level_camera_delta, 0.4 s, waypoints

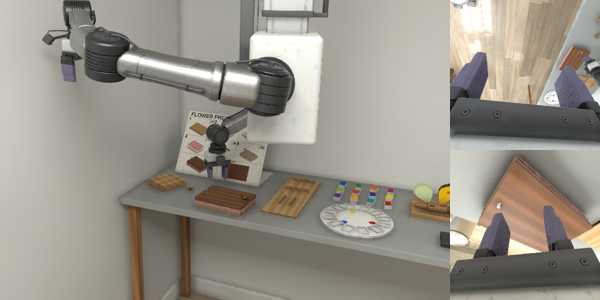R -21 672 1760, 1 100 -1, 94 0 35, 48. L -421 213 1388, -3 100 7, 40 -5 92, 94. Base. Camera 774, 0 30 95, 100 -1 0

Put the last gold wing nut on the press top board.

R387533600500526500500 L500500500 B500500500
